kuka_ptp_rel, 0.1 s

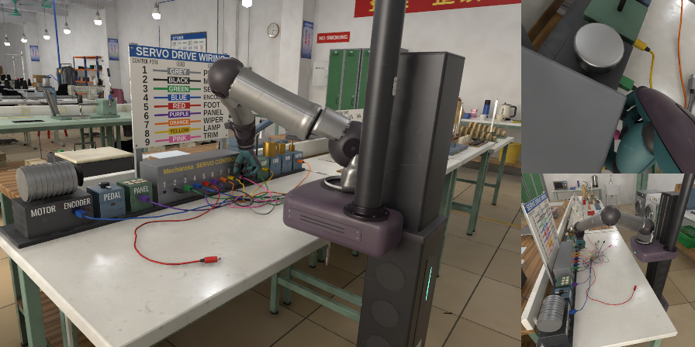R joints -29 65 -66 94 61 50 47, 575 -139 40, 21 35 -91, -7 -92 -38, 0, tips 17 36 105, 18 57 108, 7 45 63, -10 43 56, -22 42 51. Torso joints 646. Base. Camera -340 811 403, 63 -74 -25, -75 -66 4

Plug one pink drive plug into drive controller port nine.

PTP_REL {A1 0.08, A2 0.18, A3 0.03, A4 -0.45, A5 -0.09, A6 0.16, A7 0.35}
GRIP(0.5)
